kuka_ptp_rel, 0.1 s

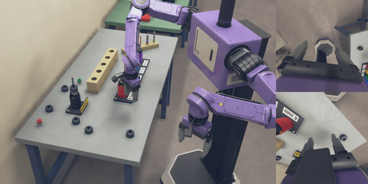R joints 108 28 53 105 -60 -71 -108, 461 -101 137, -1 -1 -100, -28 96 -1, 63. L joints 149 97 41 120 -46 -126 -80, 390 422 272, 0 0 -100, 50 -87 0, 94. Torso joints 828. Base. Camera 869 1127 1125, -27 -75 -60, -94 33 1

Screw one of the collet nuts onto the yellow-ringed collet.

R: PTP_REL {A1 -2.73, A2 -4.30, A3 1.50, A4 -5.37, A5 0.54, A6 -0.70, A7 -4.51}
R: GRIP(65.5)
L: PTP_REL {A1 0.04, A2 -0.08, A3 0.14, A4 -0.05, A5 0.28, A6 -0.22, A7 0.14}
SET_torso({t1 -1.3})
